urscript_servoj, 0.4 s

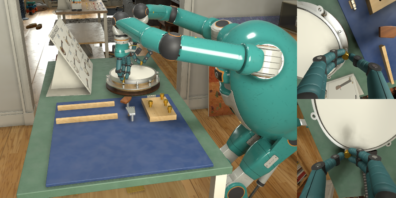R joints 106 81 -58 111 -78 100 -122, 478 -255 89, 0 0 -100, 100 -3 0, 8, tips 0 -13 145, 12 13 146, -12 12 145. L joints 126 28 -72 61 -84 98 127, 575 -39 88, -1 1 -100, 42 91 0, 8, tips 0 13 145, 12 -11 146, -12 -12 146. Torso joints 361. Base. Camera 601 1279 568, -9 -91 -41, -99 10 0
servoj([1.8472, 1.4139, -1.0087, 1.9314, -1.3588, 1.7396, -2.1212]) # right
rq_move(238) # right
set_thumb([0.000, -0.013, 0.145]) # right
set_index([0.012, 0.013, 0.146]) # right
set_middle([-0.012, 0.012, 0.145]) # right
servoj([2.2059, 0.4807, -1.2619, 1.0614, -1.4632, 1.7166, 2.2102]) # left
rq_move(240) # left
set_thumb([0.000, 0.013, 0.145]) # left
set_index([0.012, -0.011, 0.146]) # left
set_middle([-0.012, -0.012, 0.146]) # left
set_torso([0.361])
set_base([0.000, 0.000, 0.0000])

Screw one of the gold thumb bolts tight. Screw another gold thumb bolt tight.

servoj([1.8637, 1.4111, -1.0296, 1.9274, -1.3577, 1.7365, -1.2199]) # right
rq_move(255) # right
set_thumb([0.000, -0.003, 0.140]) # right
set_index([0.012, 0.006, 0.143]) # right
set_middle([-0.012, 0.006, 0.143]) # right
servoj([2.1969, 0.4731, -1.2403, 1.0571, -1.4833, 1.7239, 1.3134]) # left
rq_move(255) # left
set_thumb([0.000, 0.002, 0.140]) # left
set_index([0.012, -0.004, 0.143]) # left
set_middle([-0.012, -0.005, 0.143]) # left
set_base([0.000, 0.000, -0.0001])
